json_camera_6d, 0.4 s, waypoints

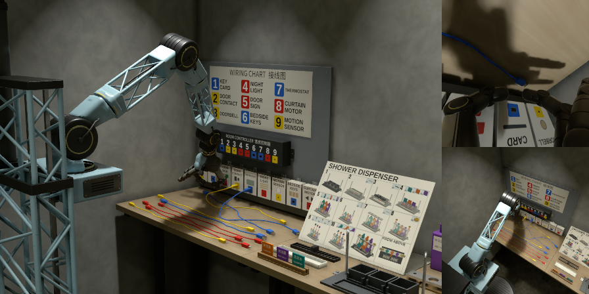R -56 169 2583, -1 80 60, -92 -24 30, 24, tips 0 -25 158, 30 125 157, 0 23 160, -30 123 159. Base. Camera 700, 0 -98 -18
{"arm": {"position": [-0.056, 0.169, 2.583], "rotation": [-0.380, 0.553, -0.741, -0.925, -0.239, 0.296], "gripper": 0.024, "thumb": [0.000, -0.025, 0.158], "index": [0.030, 0.125, 0.157], "middle": [0.000, 0.023, 0.160], "ring": [-0.030, 0.123, 0.159]}, "base": [0.000, 0.000, 0.000]}

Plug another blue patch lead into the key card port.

{"arm": {"position": [-0.056, 0.181, 2.587], "rotation": [-0.375, 0.558, -0.740, -0.927, -0.232, 0.295], "gripper": 0.024, "thumb": [0.000, -0.025, 0.158], "index": [0.030, 0.125, 0.156], "middle": [0.000, 0.023, 0.160], "ring": [-0.030, 0.125, 0.157]}, "base": [0.000, 0.000, 0.000]}
